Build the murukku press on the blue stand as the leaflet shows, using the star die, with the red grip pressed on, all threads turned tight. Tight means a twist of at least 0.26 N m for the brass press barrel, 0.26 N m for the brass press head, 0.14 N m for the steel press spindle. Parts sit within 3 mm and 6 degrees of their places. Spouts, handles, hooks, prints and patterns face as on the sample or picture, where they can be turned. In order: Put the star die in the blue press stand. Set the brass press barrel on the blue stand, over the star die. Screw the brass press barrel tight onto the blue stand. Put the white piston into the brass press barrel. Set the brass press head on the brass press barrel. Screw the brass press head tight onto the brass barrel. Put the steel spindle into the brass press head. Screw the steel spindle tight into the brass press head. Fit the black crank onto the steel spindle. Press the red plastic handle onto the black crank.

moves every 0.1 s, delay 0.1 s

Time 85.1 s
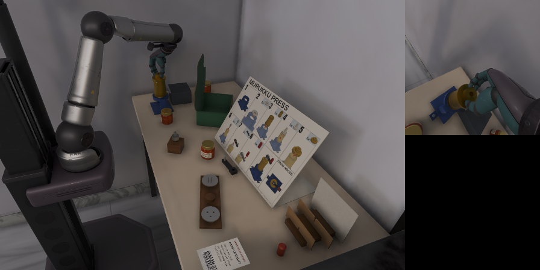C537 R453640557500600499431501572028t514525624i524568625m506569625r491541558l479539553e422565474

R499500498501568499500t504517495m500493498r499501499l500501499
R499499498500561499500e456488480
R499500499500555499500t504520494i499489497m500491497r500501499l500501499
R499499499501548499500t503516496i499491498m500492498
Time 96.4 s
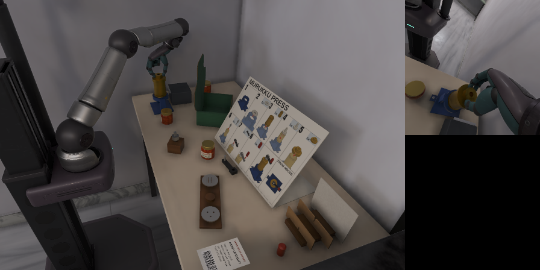C537 R454640557500600500401500487028t515525624i523568625m506568625r490540562l479540557e436583489

R499501500500539500500t501522493i499489497m500489496l500500498
R499500499500560500500t501521495i498490498m500490497r500501497l500500498
R499500499500571500500t501519495i498492498m500491497l500501498
R500500499501573500500t501517496m500492498r500501498l500501498e460456456
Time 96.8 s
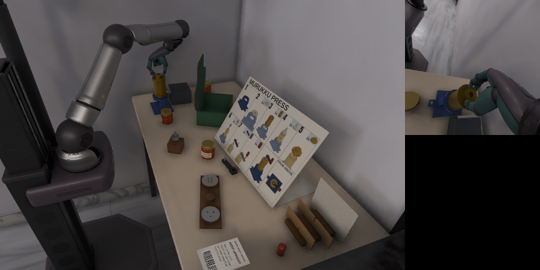C537 R453640557500600500401500513028t515524624i524567625m506568625r490540559l479540554e433575483

R500501499501573499500t501515496i499494498m500493498r500501498l500501498
R500501499501571499500t501512498i499495499m500495499
R500501499500568499500t501511498i500496499r500501499l500501499
R500501498501563500500t501514497i499495499r500502499
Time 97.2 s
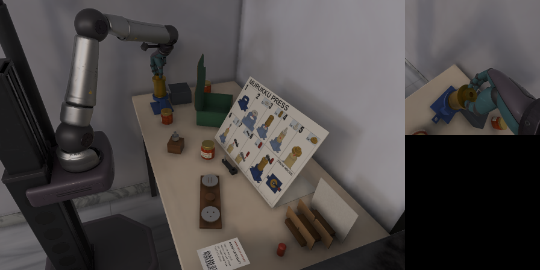C537 R453640557500600499446501584028t515524624i524567625m506568625r490541557l478541552e418561468

R500501498501557499500
R500501498500552499500t502513497m500494498e459496496
R500500499500544499500t501507499i500497499m500496499
R500500499500528499500t500501500i500499500m500499500r500499500
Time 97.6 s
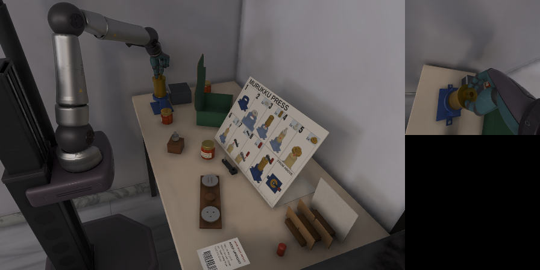C537 R453640557499600500526500597029t514525624i524568625m506569625r490543556l478542551e404557461

R500500499500507499500t500498500i500501500m500501500
R500500498499483499500t500496500i500503500m500503500
R501499498499465499500t501493500i500507500m500506500r500499502l500499501
R501498499500453500500i499508500m500506500r500499504
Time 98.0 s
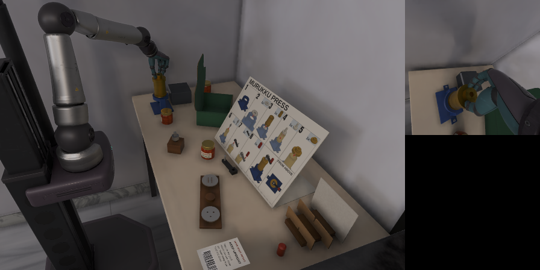C537 R453641557500600500542500591033t514522624i524569626m506571625r490542556l478542551e400557461

R500497500501445500500t501497500l501498505e539507511
R499498500501439501500i500502500m500501500r500499507l501499503
R499498500501433501500i500499500l501499506
R500498500501429501500
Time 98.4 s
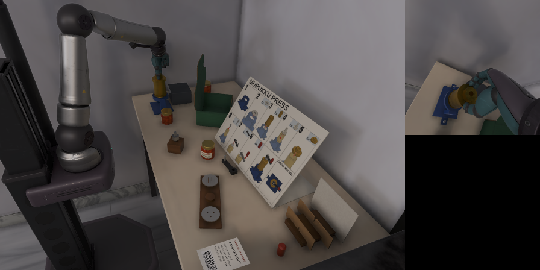C537 R453641557500600499482501598044t514517624i523577626m506576625r490541560l478540555e413558464

R500499499501426501500r500500502l500499504e547536542
R500499499501426501500t500505500i500494500m500495500r500500502
R500499498500426501500
R500499498500430501500i500494500m500495500
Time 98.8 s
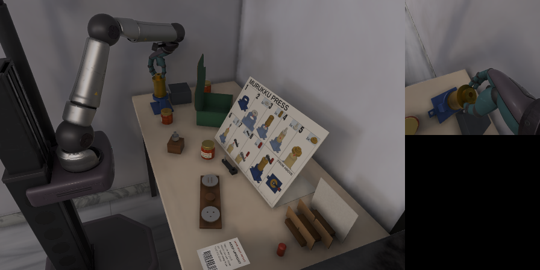C537 R453640557501600500420501560043t515517624i524576626m506576625r491540565l479539559e429569477

R501500498499450500500t501500500i500499500m500499500
R500501498499473500500t501507499i500496499m500496499r500500499
Rt501516497i499492498m500492498r500500497l501501498
Rt502524494i499487497m499488496
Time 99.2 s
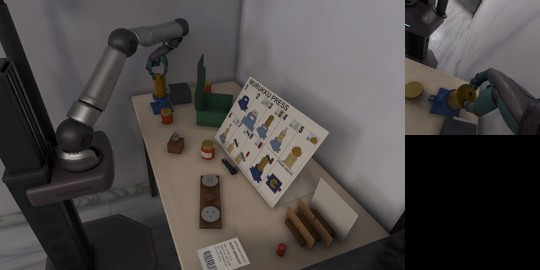C537 R453640558500600500401500489034t515522624i524570626m506571625r491540566l478539559e436582488

Rt502524493i499487497r499500497l501501497
Rt502524493i498486497m499488496r499500497
Rt502524493i498486496m500488496l500500498
R499500498500503500500t503529490i498483495m500486495r500500497l500500498
R500500498500518500500t505540483i498477492m500481492l500500498e494488491
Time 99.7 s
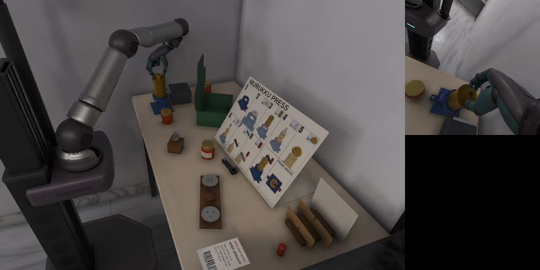C537 R453641557500600500401500486029t515525624i524569626m505568625r490540562l479540556e436583489

R500500498500534500500t505542481i497477492m500480491r500501497l500501498
R499500498500547500500t506542480i496476491m500479491r500501497l500501498
R499500498500551500500t509541482i496478492m499480491l500501498
R500500499501546500500t511537484i497480493m499481492r500501498l500501498
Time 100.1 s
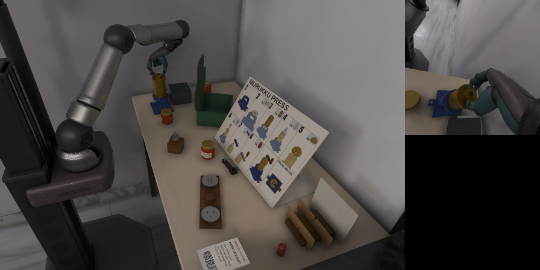C537 R453641557500600499402500518026t510526624i525567625m507568625r490541558l478541553e433576483

R500500499501539500500t513532488i497484495m498484494l500501498
R500500499501534500500t514525492i496488496m499487495r500501499
R500500499500532500500t515520495i496490498m498490497r500501499
R500500499500525499500t516517496i496492498m499492497
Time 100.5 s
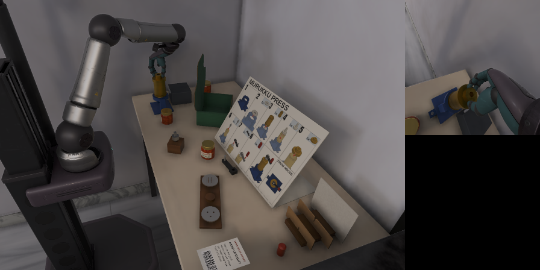C537 R453641557499600500423500564026t508526623i526566625m506568625r490542556l478542551e427567474

R500500499500518499500t515514497i497492498m499493498
R499500498500513500500t514512498i497492498m500494498e488494494
R499499498500512500500t515514497i498491497m500493498
R499499498500512500500t519522494i497487496m500489496
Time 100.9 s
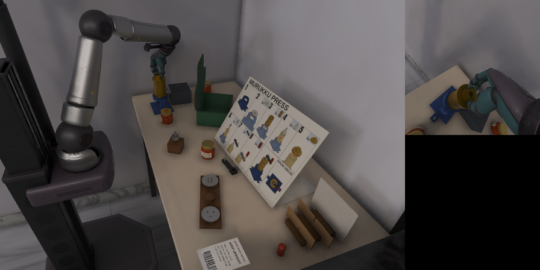C537 R454641557500600500440500580026t507526623i524567626m506568625r490543556l478542551e423563470

R499499497500512500500t520528491i497485495m499487495
R499499497500512500500t521530490i496484495m499486495
R499499499500499500500t523529489m499485494
Ri496483494
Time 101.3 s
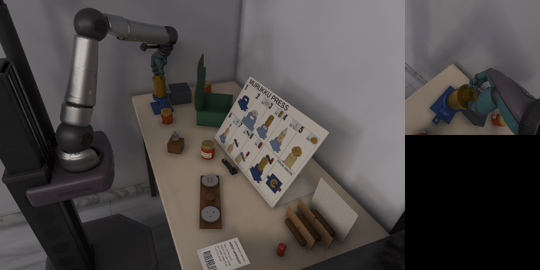C537 R454641557499600500451500587025t505527623i525566625m506568625r490543556l478542551e420562468

R500499499
hold
hold
Rt519525492i497485495m499487495
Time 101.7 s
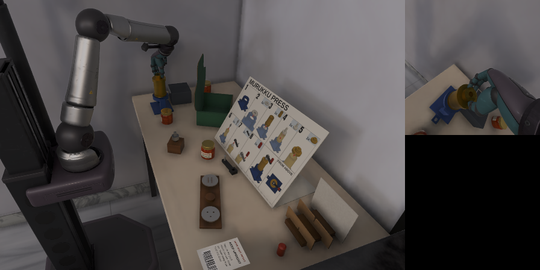C537 R454641557499600500447500585025t506527623i525566625m506567625r490543556l478542551e421562469

Rt509511498i498494498m499495498
Rt500499500i500501500m500501500
Rt500497500i500503500m500503500
Rt501495500i500505500m500504500
Rt506488501i500511500m500511500r500500503l501498503
Rt508489501i499510500r500499504l500499503
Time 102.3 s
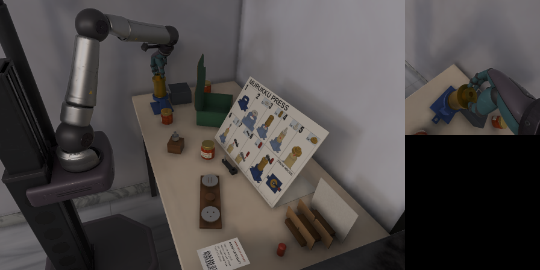C537 R454641557499600500448500585031t505524623i525570625m506570625r490543556l478542551e421562469

Rt507494501i499506500m500505500r500498507l501498506
Rt505500501i499501500l500499503
Ri499499500r500500504
Rr500500502l500500502
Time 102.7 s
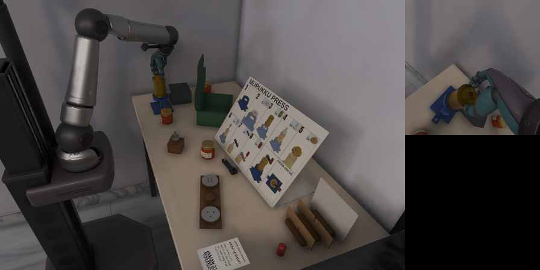C537 R454641557499600500448500586050t513514624i525579625m506579625r490541561l478540555e421562469

Rr500500502
R499498499r500500502
R499491499r500500502l500500502
R499481498t501503500i500497500m500497500l501499502
R503470489t501508499i500496500r500499500l501499501
